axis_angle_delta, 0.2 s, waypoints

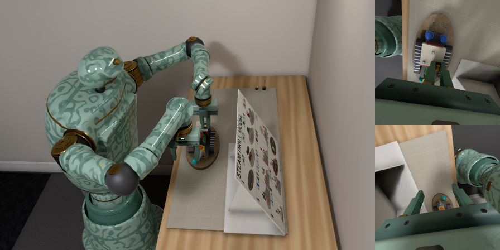R 454 -98 209, 0 0 -100, -98 -18 0, 70. L 439 185 111, 0 -1 -100, 98 19 0, 12. Base. Camera 835 -980 1152, -29 71 -64, 95 30 -10

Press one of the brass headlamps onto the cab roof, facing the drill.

right position: 0.0 0.0 0.0
left position: 0.0 0.0 0.0; rotation: 0.47 0.87 -0.16 0.8; gripper: 2.2
base: 0.0 0.0 0.0
